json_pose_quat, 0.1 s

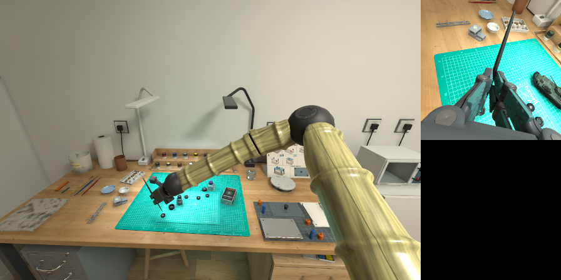R 788 139 97, 54 47 -70, 67 -74 1, 7. Base. Camera 142 -16 645, 91 -15 -38, -16 -99 0
{"arm": {"position": [0.788, 0.139, 0.097], "rotation": [0.134, -0.860, -0.332, -0.363], "gripper": 0.007}, "base": [0.000, 0.000, 0.000]}

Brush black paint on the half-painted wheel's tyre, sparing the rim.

{"arm": {"position": [0.784, 0.129, 0.100], "rotation": [0.156, -0.832, -0.322, -0.424], "gripper": 0.000}}
